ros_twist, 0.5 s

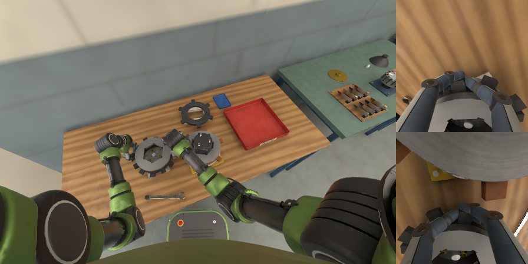R 487 121 871, -10 3 -100, -95 -31 8, 9, tips 0 -13 144, 12 4 145, -12 22 146. L 479 355 871, -9 -3 -100, 96 -26 -8, 8, tips 0 13 144, 12 -4 146, -12 -22 147. Base. Camera 102 0 1718, 52 -2 -85, -3 -100 0

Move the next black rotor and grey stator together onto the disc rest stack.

right_twist: {linear: {x: 0.001, y: -0.006, z: 0.008}, angular: {x: 0.00, y: 0.00, z: 0.00}}
right_gripper: {position: 0.019}
right_thumb: {thumb_x: 0.000, thumb_y: -0.056, thumb_z: 0.023}
right_index: {index_x: 0.000, index_y: 0.030, index_z: 0.009}
right_middle: {middle_x: 0.000, middle_y: 0.065, middle_z: 0.027}
left_twist: {linear: {x: 0.001, y: 0.006, z: 0.007}, angular: {x: 0.00, y: 0.00, z: 0.00}}
left_gripper: {position: 0.019}
left_thumb: {thumb_x: 0.000, thumb_y: 0.058, thumb_z: 0.025}
left_index: {index_x: 0.000, index_y: -0.029, index_z: 0.009}
left_middle: {middle_x: 0.000, middle_y: -0.067, middle_z: 0.027}
cmd_vel: {linear: {x: 0.000, y: 0.000}, angular: {z: 0.000}}
